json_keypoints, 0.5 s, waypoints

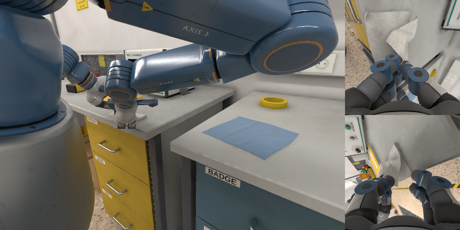R 387 -214 931, 77 13 -62, -63 6 -77, 28, tips 0 -26 116, 15 25 117, -15 25 117. L 471 -163 943, 41 -53 -74, 55 -51 66, 0, tips 0 4 116, 16 -10 120, -17 -9 120. Camera -198 -318 1135, 93 -7 -35, -9 -100 -4
{"right": {"points": [294.5, -229.0, 1005.6, 402.4, -214.9, 949.4, 371.9, -212.2, 912.2], "thumb": [0.0, -26.0, 116.0], "index": [15.2, 24.7, 117.3], "middle": [-15.4, 24.7, 117.2]}, "left": {"points": [422.8, -99.8, 1032.4, 477.0, -168.5, 949.8, 465.9, -158.4, 936.5], "thumb": [0.0, 4.1, 116.1], "index": [16.4, -9.9, 120.4], "middle": [-17.2, -8.6, 119.9]}}

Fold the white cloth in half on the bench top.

{"right": {"points": [308.5, -205.3, 991.0, 421.2, -206.5, 943.5, 396.1, -188.9, 907.2], "thumb": [0.0, -26.2, 116.1], "index": [15.2, 24.3, 117.3]}, "left": {"points": [423.0, -99.6, 1032.4, 477.1, -168.4, 949.7, 466.1, -158.2, 936.5], "thumb": [0.0, -3.1, 112.0], "index": [15.7, -3.5, 117.9], "middle": [-15.1, -3.1, 117.7]}}
